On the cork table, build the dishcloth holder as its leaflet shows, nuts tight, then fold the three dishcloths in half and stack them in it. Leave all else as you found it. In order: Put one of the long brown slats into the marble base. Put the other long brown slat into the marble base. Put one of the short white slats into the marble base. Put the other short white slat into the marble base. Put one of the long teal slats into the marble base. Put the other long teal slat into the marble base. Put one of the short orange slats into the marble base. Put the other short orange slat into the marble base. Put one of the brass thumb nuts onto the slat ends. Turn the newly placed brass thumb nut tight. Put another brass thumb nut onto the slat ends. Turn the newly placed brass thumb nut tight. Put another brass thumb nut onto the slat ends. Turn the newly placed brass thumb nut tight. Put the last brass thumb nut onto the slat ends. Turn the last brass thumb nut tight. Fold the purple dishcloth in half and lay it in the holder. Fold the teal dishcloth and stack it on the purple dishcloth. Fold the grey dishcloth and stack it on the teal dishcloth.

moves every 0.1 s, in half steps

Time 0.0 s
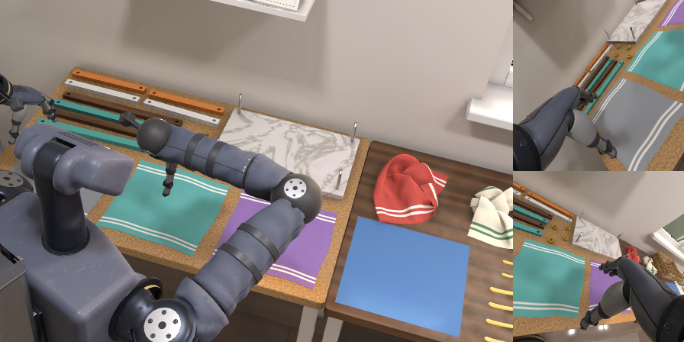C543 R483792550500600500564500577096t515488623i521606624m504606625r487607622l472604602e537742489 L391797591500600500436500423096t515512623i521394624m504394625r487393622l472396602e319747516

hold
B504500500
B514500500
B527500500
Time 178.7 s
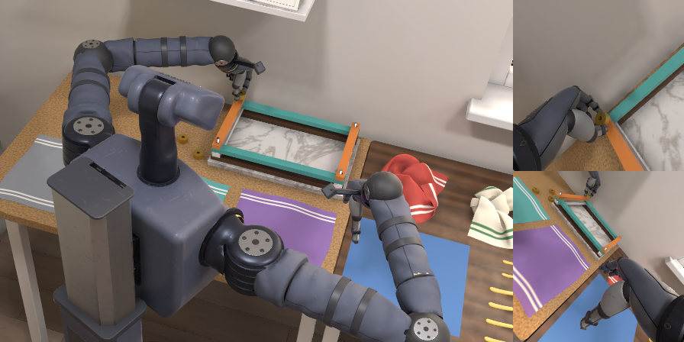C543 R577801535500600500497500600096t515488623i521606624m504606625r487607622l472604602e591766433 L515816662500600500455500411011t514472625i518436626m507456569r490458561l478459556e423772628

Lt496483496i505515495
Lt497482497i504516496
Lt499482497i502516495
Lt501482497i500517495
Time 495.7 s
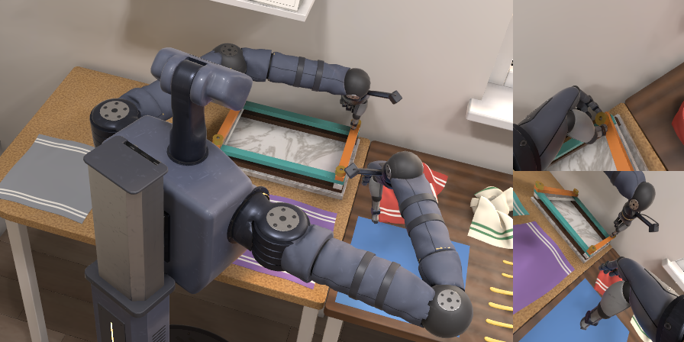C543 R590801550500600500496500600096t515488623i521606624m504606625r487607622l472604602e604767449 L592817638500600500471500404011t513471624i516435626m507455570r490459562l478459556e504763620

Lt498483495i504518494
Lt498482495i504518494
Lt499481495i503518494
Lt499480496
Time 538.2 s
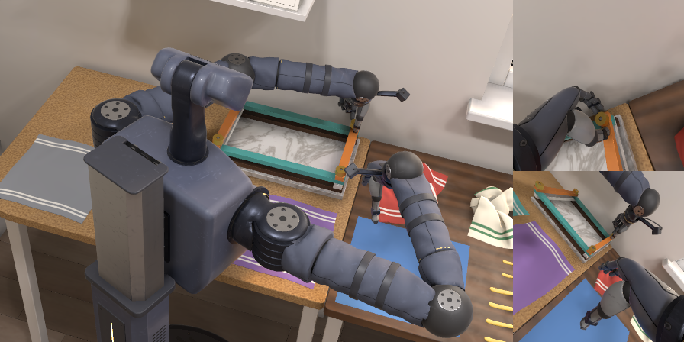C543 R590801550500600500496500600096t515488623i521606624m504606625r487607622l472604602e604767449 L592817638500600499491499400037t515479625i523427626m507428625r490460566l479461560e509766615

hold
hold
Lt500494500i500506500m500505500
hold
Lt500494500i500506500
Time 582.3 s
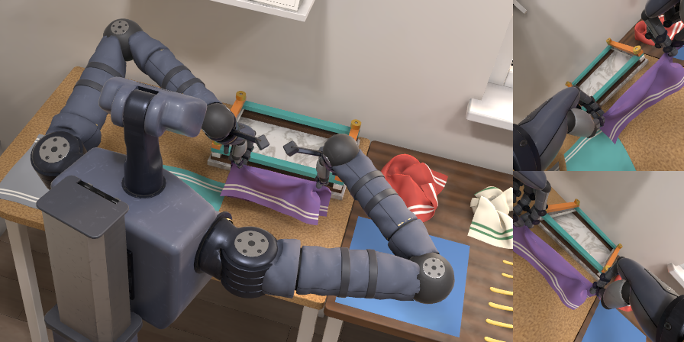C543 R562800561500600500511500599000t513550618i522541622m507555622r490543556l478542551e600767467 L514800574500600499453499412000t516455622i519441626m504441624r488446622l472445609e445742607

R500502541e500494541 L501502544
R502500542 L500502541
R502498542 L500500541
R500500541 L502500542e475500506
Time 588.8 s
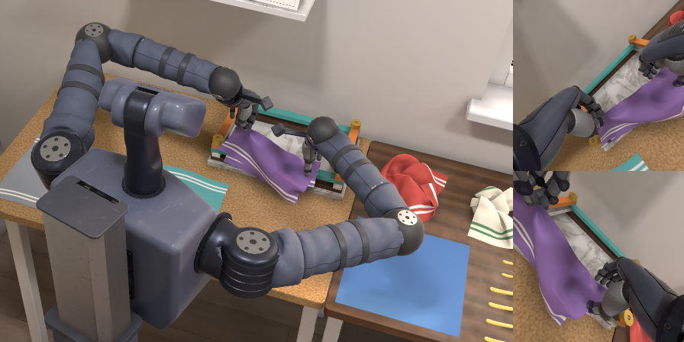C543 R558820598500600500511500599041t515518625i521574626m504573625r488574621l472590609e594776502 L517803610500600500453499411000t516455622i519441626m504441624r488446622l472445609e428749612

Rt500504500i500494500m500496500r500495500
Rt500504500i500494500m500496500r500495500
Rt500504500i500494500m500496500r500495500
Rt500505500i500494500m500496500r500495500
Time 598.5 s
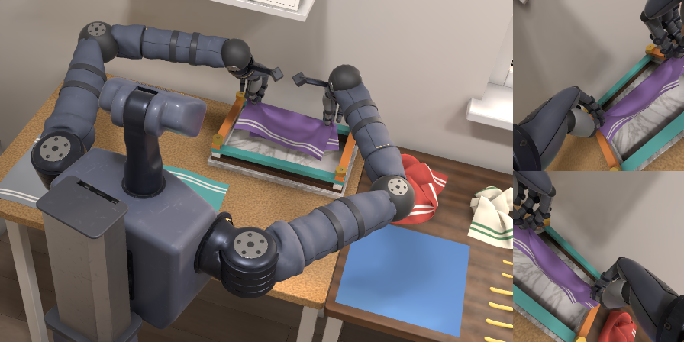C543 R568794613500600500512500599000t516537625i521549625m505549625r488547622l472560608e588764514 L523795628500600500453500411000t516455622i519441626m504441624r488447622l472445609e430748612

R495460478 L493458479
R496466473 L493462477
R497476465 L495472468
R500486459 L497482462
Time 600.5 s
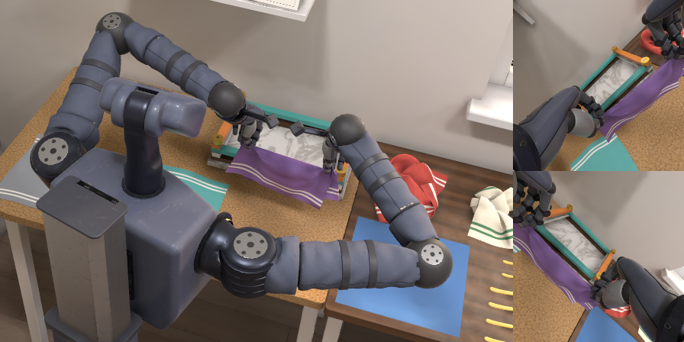C543 R564793566500600500512500599000t516537625i521549625m505549625r488547622l472560608e600765474 L519792580500600500453500411000t516455622i519441626m504441624r488447622l472445609e441738606

R491512454 L491514454
R492512453 L491512454
R493514454 L491512454
R493514454 L493512454e528492487
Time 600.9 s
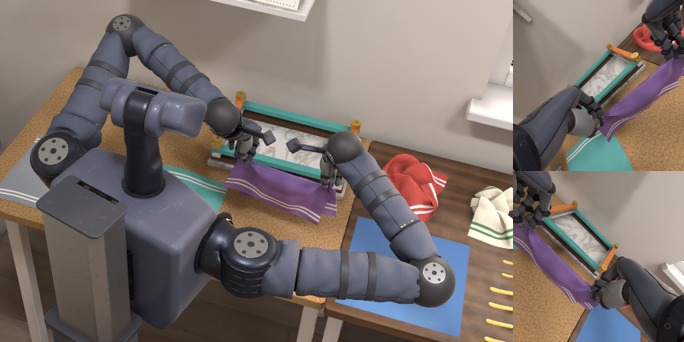C543 R563795555500600500512500599000t516537625i521549625m505549625r488547622l472560608e599766464 L517795570500600500453500411000t516455622i519441626m504441624r488447622l472445609e447737604

R494516457 L492516455e530492485
R493520461 L491520460
R492528471 L492526468
R495536481 L495534481
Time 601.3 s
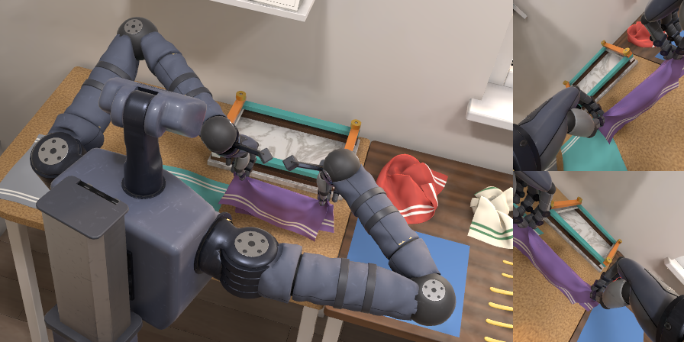C543 R561801548500600500512500599000t516537625i521549625m505549625r488547622l472560608e598767455 L516800562500600500454500411000t516455622i519441626m504441624r488447622l472445609e454737602

R499540494 L498540493
R502540504 L500540503
R506540515 L503540515
R509538525e505506517 L507538523
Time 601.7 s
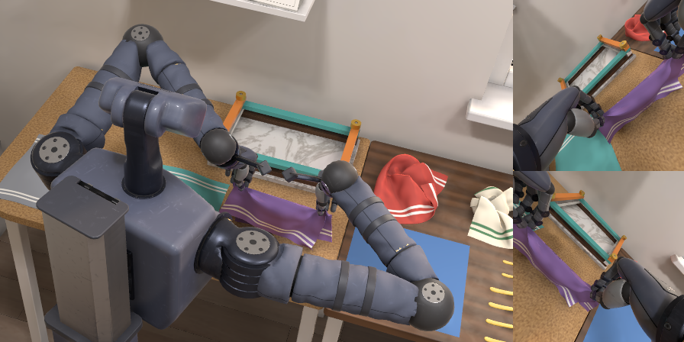C543 R562809550500600500512500599000t516537625i521549625m505549625r488547622l472560608e598770454 L516809563500600500453499412000t516455622i519441626m504441624r488447622l472445609e456742603

R508538529 L509538530
R509536530 L508538532
R509536530 L508536532
R511534532 L509536530e490516510
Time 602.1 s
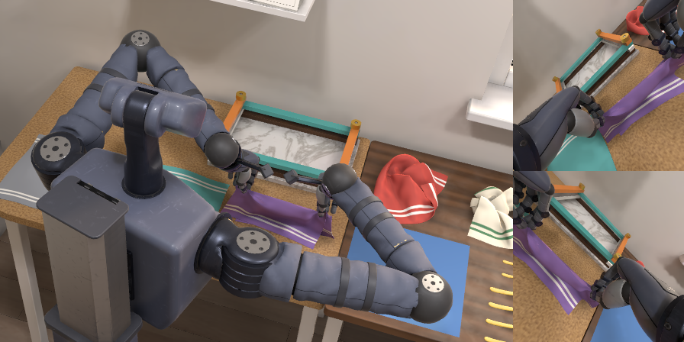C543 R564817556500600500512500599000t516537625i521549625m505549625r488547622l472560608e599772460 L518817570500600499453499411000t516455622i519441626m504440624r488447622l472445609e454748605

R511534532 L509534533
R511532532 L510532536
R511532534 L511530537
R510530536 L510530539
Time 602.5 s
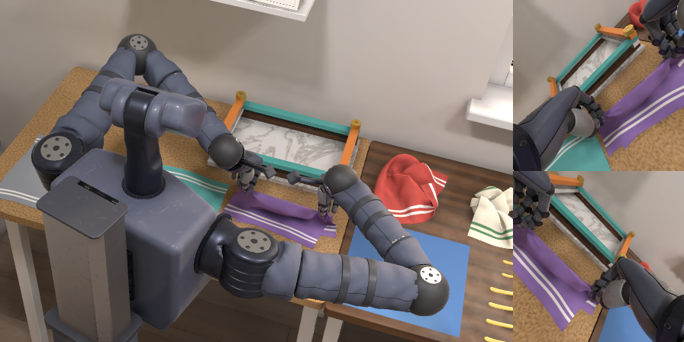C543 R566825564500600500512500599000t516537625i521549625m505549625r488547622l472560608e599775466 L520824577500600499453499412000t516455622i519441626m504440624r488447622l472445609e452752607

R511530534 L510530539
R513528536 L510528539
R512524533 L511524534
R509522527 L508522529
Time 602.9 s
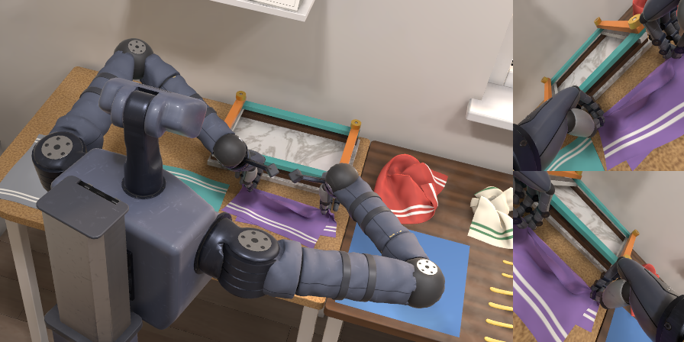C543 R569831571500600500512501599000t516537625i521549625m505549625r488547622l472560608e599778473 L523831585499600499453499412000t516455622i519441626m504440624r488447622l472445609e450756609

R507516521 L505516522e495506503
R504510514 L505510517e500500500
R502506507 L503506510
hold
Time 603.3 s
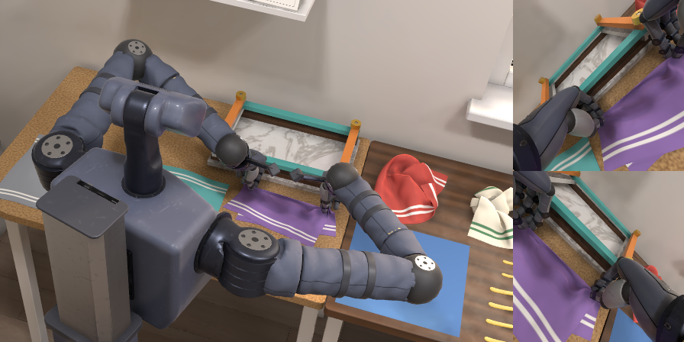C543 R569833574500600500512500599000t516537625i521549625m505549625r488547622l472560608e599779476 L524833588500600500453499412000t516455622i519441626m504441624r488447622l472445609e449757609

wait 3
Rt502522490i499490495m499499498r499505501l500503501 Lt502488494i501513495m500501499r499496500l500496500
Rt500503497i501507500m499513500r499517501l499511501 Lt500507501i501499499m500493501r500491500l499489501
Rt499485499i501522500m499521501r498528502l501513501 Lt499523502i501486499m500486501r500480500l499482500
Rt499480500i501521500m500524500r500520500l501513500 Lt499527503i500483500m500486501r500485500l500486500
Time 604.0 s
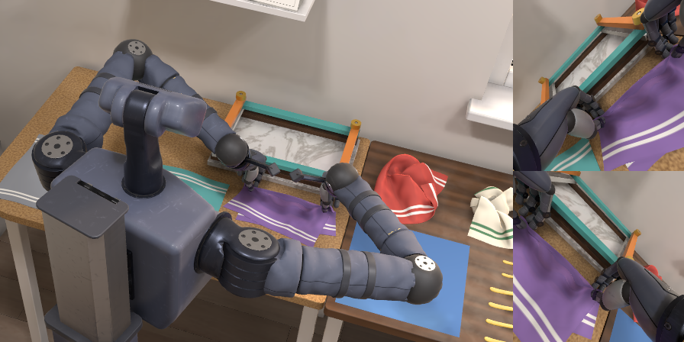C543 R569833574500600500512500599006t516537623i521556625m504559625r487562623l472569610e599779476 L523833588500600500454499411010t516461622i521439625m504434625r488438622l471435610e449757609

Rt499479501i500521499m500516500r501509498l501509500 Lt499522502r500490500l500488499
Rt500490501i500509500r501505498 Lt500510500r500494500l501493499
Lt500502500
hold
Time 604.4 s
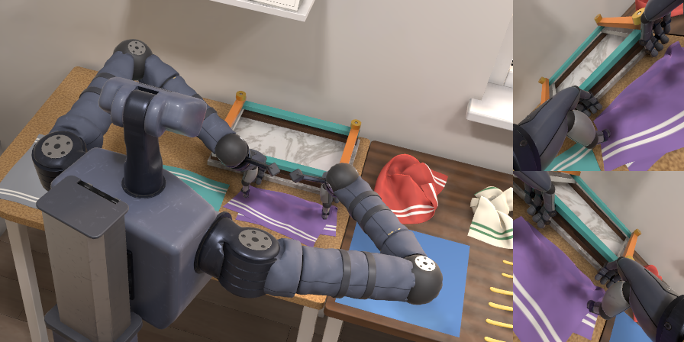C543 R569833574500600500512500599043t515517624i521576625m504575625r487574622l473577610e599779476 L523833588500600500453499411042t515482624i521424626m504425625r488425622l472422609e449757609

Rt500501500r500502500
hold
R500498500 L498498499
hold
R500496500 L500496500
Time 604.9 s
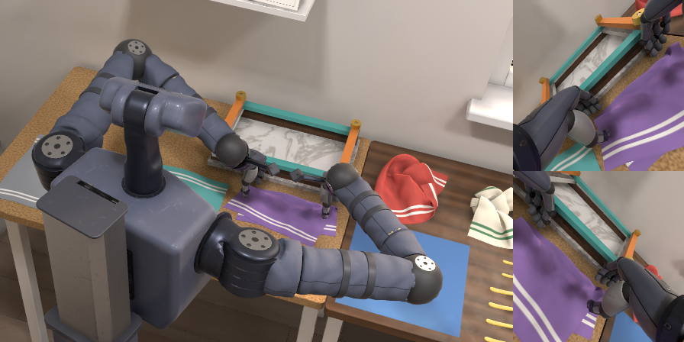C543 R569833574500600500512500599042t515518625i521576626m504575625r487576622l473577610e599779476 L523833588500600500453500411042t515482624i521424626m504425625r488424622l472422609e449757609

R500494500 L500496500
R500494500 L500494500
R500494500 L500494500
R500492500 L500492500
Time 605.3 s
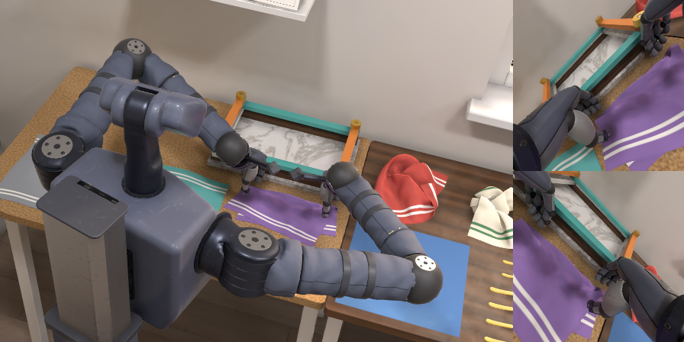C543 R569832574500600500512500599042t515518625i521576626m504575625r487576622l473577610e599779476 L523831588500600500453499411042t515482624i521424626m504425625r488424622l472422609e449756609

R500488500 L500490500
R498484499 L498486499
R498482496 L498482496
R498480493 L498480493
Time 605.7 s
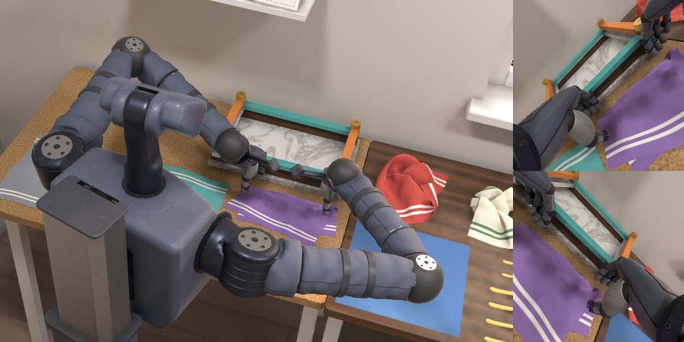C543 R569828574500600500512500599042t515518625i521576626m504575625r487576622l473577610e599778475 L523828587500600500453500411042t515482624i521424626m504425625r488424622l472422609e448755609

R497480490 L497478490
R498486493 L498484493
hold
hold
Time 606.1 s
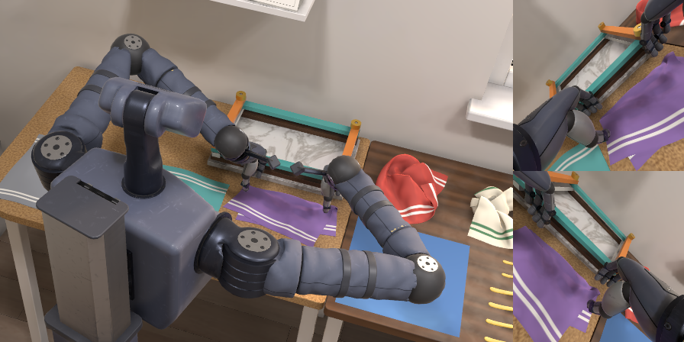C543 R569826572500600500512500599042t515518625i521576626m504575625r487576622l473577610e599777474 L523825586500600500453500411042t515482624i521424626m504425625r488424622l472422609e448753609

hold
R497498495 L497500498
R492496488 L495498493
R488496480 L490496490
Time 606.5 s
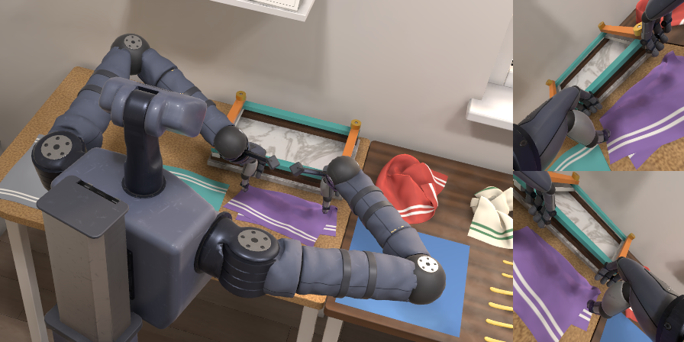C543 R568825571500600500512500599042t515518625i521576626m504575625r487576622l473577610e599776473 L522825586500600500453499411042t515482624i521424626m504425625r488424622l472422609e448753609

R484496472 L487494487
R481494467 L484494485
R479492463 L482494481e500488497
R477492461 L482494481
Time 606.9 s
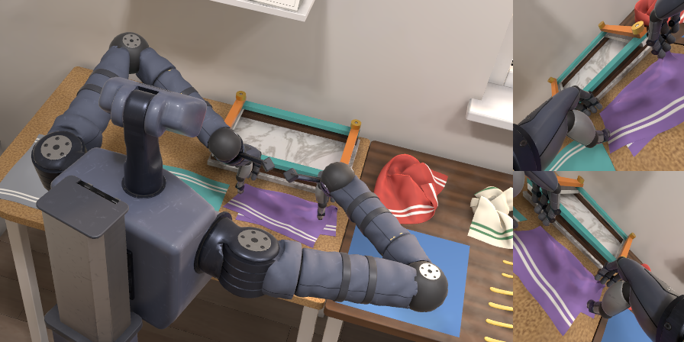C543 R564824564500600500512500599042t515518625i521576626m504575625r487576622l473577610e599776468 L519824582500600500454500411042t515482624i521424626m504425625r488424622l472422609e447752609

R477494461 L482492481
R479494465 L485494483
R482494471 L487496487
R486496479 L490496490
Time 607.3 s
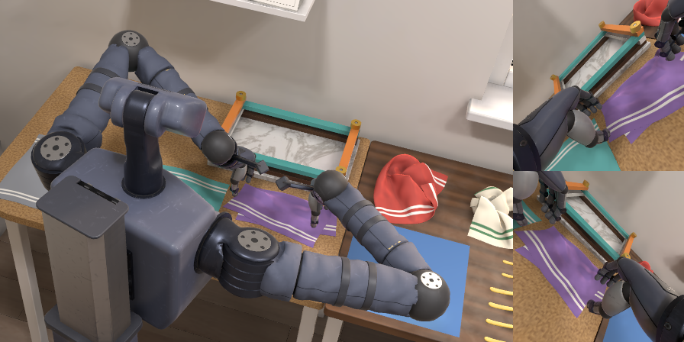C543 R560823556500600500512500599042t515518625i521576626m504575625r487576622l473577610e599775463 L516823578500600500453500412042t515482624i521424626m504425625r488424622l472422609e447751609

R491498485 L492496491
R495500493
hold
hold
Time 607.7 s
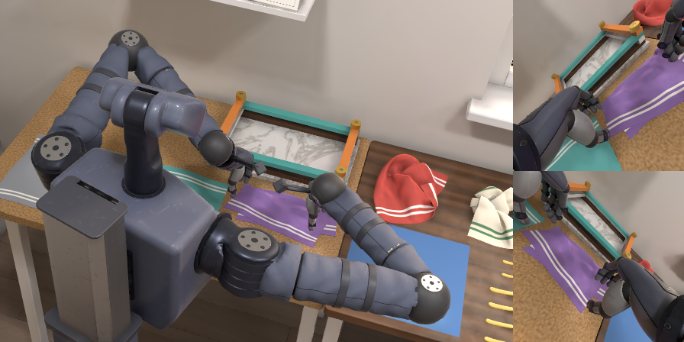C543 R559822554500600500512500599042t515518625i521576626m504575625r487576622l473577610e599775461 L515822577500600500454500411042t515482624i521424626m504425625r488424622l472422609e447750609

hold
R498502499t500503499i500498499r500498500l500498500 L499504502t500499500i500501500m500501500r500501500l500501500
R498506499t501509499i500495499m500498500 L499506502
R498510499t500504500i500498500m500499500 L499510502
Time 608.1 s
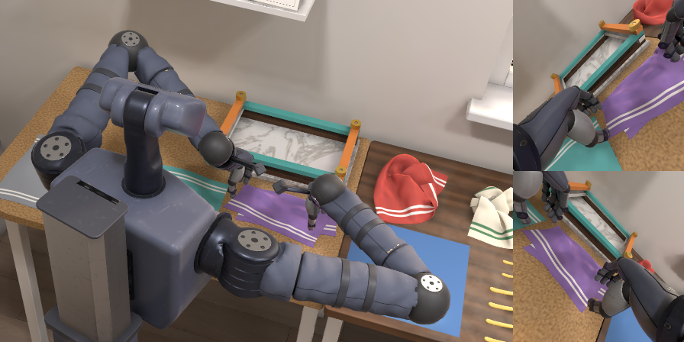C543 R558823554500600500512500599036t515523624i521572625m504574625r487574622l472576610e599775461 L515823578500600500453500411041t515481624i521425626m504425625r488425622l472423609e447751609

R497514498t501509499i500496500m500498500 L498514503
R497518498t499496501i500501501 L498518503
R497520498i500501500 L498520503
R495520496e500500500 L498520503
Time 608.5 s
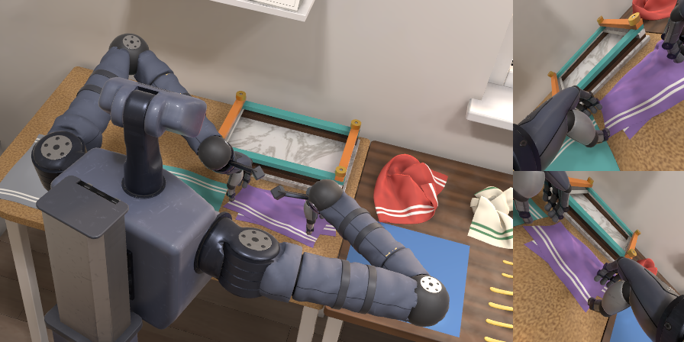C543 R558827554500600500512500599036t515522625i521573625m504573625r487574622l472576610e599776461 L514827578500600500453499412040t515481624i521425626m504426625r488425622l472423609e447753609

R495520496 L496520505
R497520498 L496520505
R497520498 L498520503
R498518496 L499518502e502504501
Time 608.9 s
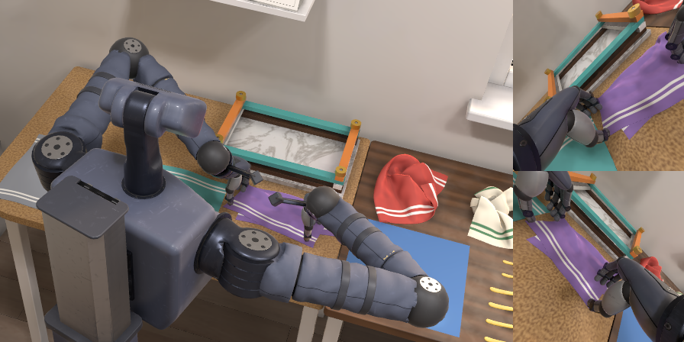C543 R557832553500600500512500599038t515520625i521573625m504573625r487574622l472576610e599777461 L514832579500600500453499411040t515481624i521425626m504426625r488425622l472423609e447756610

R500516497 L500516500
R500512500 L500510500
R499508502 L500508500
R500504500
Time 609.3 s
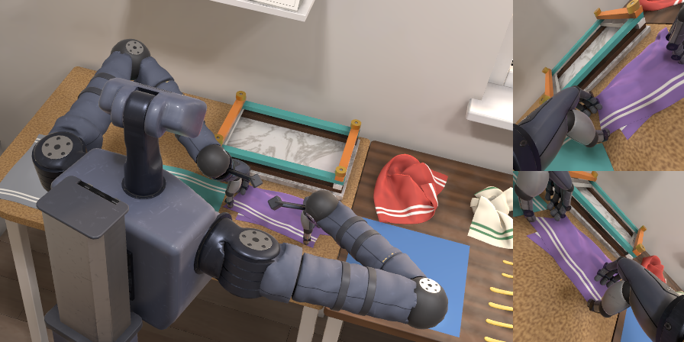C543 R557834553500600500512500599038t515520625i521573625m504573625r487574622l472576610e598778461 L514834579500600500453500411040t515481624i521425626m504426625r488425622l472423609e448757610

R500502500
L498500499
hold
hold
R500502500 L500502500
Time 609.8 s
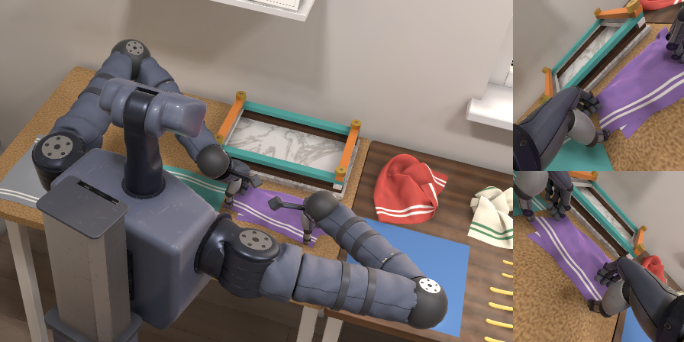C543 R557834553500600500512500599038t515520625i521573625m504573625r487574622l472576610e598778461 L514834579500600500453500411040t515481624i521425626m504426625r488425622l472423609e448757610

R500504500 L500506500
R500506500 L500508500
R500506500 L500506500
R500506500m500501500 L500506500
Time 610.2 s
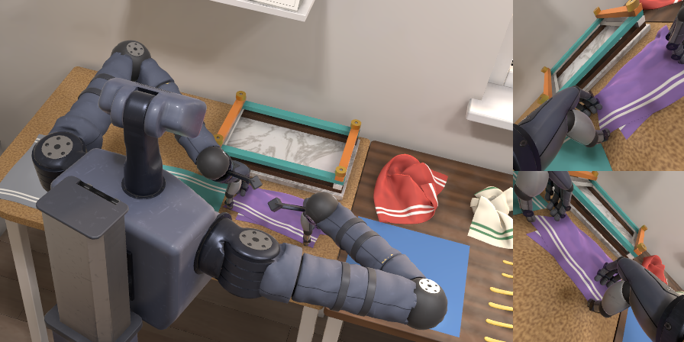C543 R557835553500600500512500599038t515520625i521573625m504573625r487574622l472576610e598779461 L514835579500600500454500411040t515481624i521425625m504426625r488425622l472423609e448758610

Rm500501501
L498506499
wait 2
R498506499t500500499 Li501501500
R498506499503500500500i499501501m500502501 L500506500503500500500
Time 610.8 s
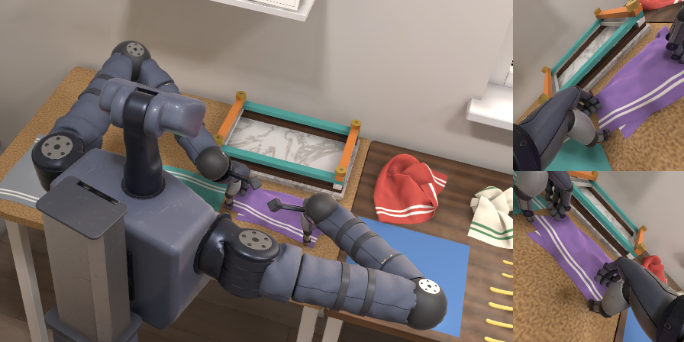C543 R557835553501600501512499599038t515520624i521573625m504572625r487574622l472576610e598779461 L514835579500600501454501411040t515481624i521426625m504426625r488425622l472423609e448758610

R500506497507500498500t501500499 L498506499506500499500
Rm501502501 L498506499506500499500
Ri500501500m501502501
R499506502500500500500t500499501 Li499500500
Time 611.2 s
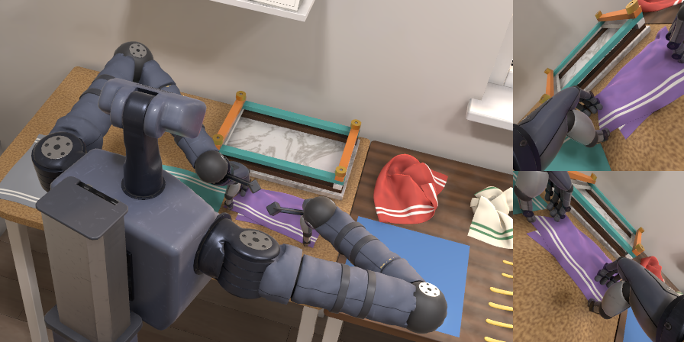C543 R557835553502600504512496599038t515521624i520573626m504573625r487574622l472576610e598779459 L514835579501600504454504412039t515480624i522426625m504426625r488425622l472423609e449759609

R500508500
R500508500
hold
Rt501499501
hold
Rt501503501i500495500m499496500r500496500l500497500 Lt500497500i500504500m500504500r500505500l500505500
